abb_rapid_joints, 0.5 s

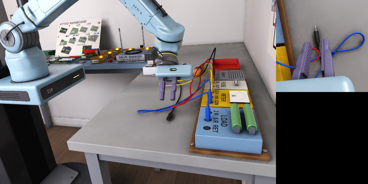R joints -3 59 -5 81 -65 60 -71, 665 -125 60, 1 -65 -76, -100 0 0, 19. Torso joints 540. Base. Camera 814 -680 296, -35 87 -35, 94 33 -12
MoveAbsJ [-3.0,58.7,-5.2,81.5,-64.6,60.1,-70.9], vmax, fine, tool0;
g_MoveTo 19.3;
Set_torso [539.9];
Set_base [0.0,0.0,0.0];

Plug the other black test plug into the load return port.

MoveAbsJ [-1.2,63.9,-4.5,77.2,-65.6,59.6,-69.5], vmax, fine, tool0;
Set_torso [538.9];
